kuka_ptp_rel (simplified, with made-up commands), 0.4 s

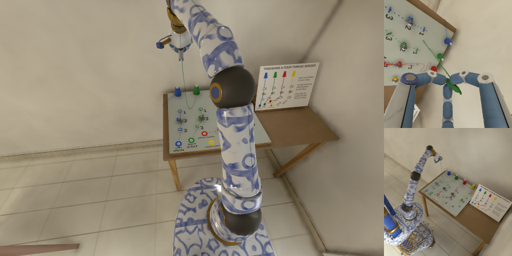R joints -4 31 20 47 -21 72 20, 688 120 1206, 55 0 -84, 84 -2 55, 10, tips 0 -12 132, 11 6 132, -12 6 132. Torso joints 472. Base. Head -6 51. Camera 14 143 1490, 62 -7 -78, -11 -99 0

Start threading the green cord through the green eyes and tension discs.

PTP_REL {A1 -0.06, A2 -0.05, A3 -0.01, A4 0.06, A5 -0.04, A6 -0.01, A7 0.06}
GRIP(7.0)
SET_base({forward 16.2, left 1.7, turn_left 0.00})
